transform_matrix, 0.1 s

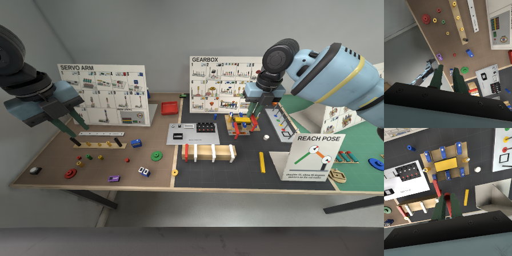R 560 -236 965, 0 0 -100, -2 -100 0, 13. L 431 327 1026, 0 -1 -100, 80 -60 1, 24. Base. Head 0 49. Camera 193 0 1305, 66 0 -76, 0 -100 0
right matrix: 1.000 -0.021 0.002 0.560 -0.021 -1.000 0.000 -0.236 0.002 0.000 -1.000 0.965; gripper: 0.013
left matrix: 0.604 0.797 0.004 0.431 0.797 -0.604 -0.008 0.327 -0.004 0.009 -1.000 1.026; gripper: 0.024
base: 0.000 0.000 0.000
head: -0.002 0.856

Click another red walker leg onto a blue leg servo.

right matrix: 1.000 -0.021 0.005 0.574 -0.021 -1.000 -0.003 -0.275 0.005 0.003 -1.000 0.962; gripper: 0.007
left matrix: 0.604 0.797 0.004 0.431 0.797 -0.604 -0.008 0.327 -0.004 0.008 -1.000 1.026
